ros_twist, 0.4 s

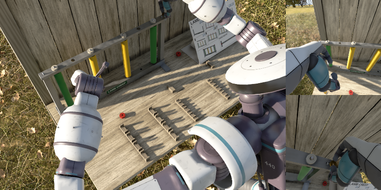R 890 -227 395, 0 0 -100, 97 -26 0, 8, tips 24 36 134, 27 75 136, 9 56 79. L 641 362 434, 20 -42 -88, -91 -42 0, 22, tips 24 -28 134, 25 -87 135, 9 -54 93. Base. Camera -106 581 1326, 51 -32 -80, -57 -82 -4

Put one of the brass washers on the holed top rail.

right_twist: {linear: {x: 0.007, y: 0.022, z: -0.003}, angular: {x: 0.00, y: 0.00, z: 0.00}}
right_gripper: {position: 0.000}
right_thumb: {thumb_x: 0.000, thumb_y: 0.000, thumb_z: 0.000}
right_index: {index_x: 0.000, index_y: 0.000, index_z: 0.000}
right_middle: {middle_x: 0.000, middle_y: 0.000, middle_z: 0.000}
left_twist: {linear: {x: 0.000, y: 0.000, z: 0.000}, angular: {x: 0.00, y: 0.00, z: 0.00}}
left_gripper: {position: 0.022}
left_thumb: {thumb_x: 0.000, thumb_y: 0.000, thumb_z: 0.000}
left_index: {index_x: 0.000, index_y: 0.000, index_z: 0.000}
left_middle: {middle_x: 0.000, middle_y: 0.000, middle_z: 0.000}
cmd_vel: {linear: {x: 0.000, y: 0.000}, angular: {z: 0.000}}
